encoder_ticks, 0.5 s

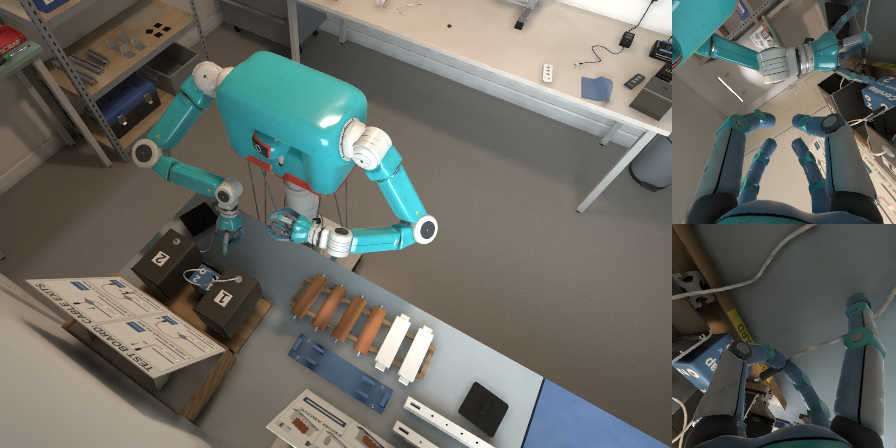R joints 54 30 -84 119 31 -87 -16, 342 -70 61, 37 8 -93, -45 89 -11, 2, tips 0 -7 111, 83 0 118, 0 8 111, -80 0 119. L joints -2 42 -15 136 105 -47 -44, 291 111 283, 15 -99 -7, -19 4 -98, 29, tips 0 21 123, 22 0 123, 0 -21 123, -22 0 123. Torso joints 469. Base. Camera 773 596 1337, -46 -26 -85, -51 86 2
2666,2389,1089,3405,2405,1061,1862,2,0,-7,111,83,0,118,0,8,111,-80,0,119,2027,2526,1876,3590,3241,1511,1542,29,0,21,123,22,0,123,0,-21,123,-22,0,123,469,0,0,2048

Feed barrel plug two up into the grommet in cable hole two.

2609,2443,1018,3486,2081,1021,1988,0,0,-4,108,81,0,119,0,3,107,-81,0,119,2105,2470,1750,3607,3054,1571,1676,30,0,21,123,22,0,123,0,-22,123,-23,0,123,469,0,0,2048
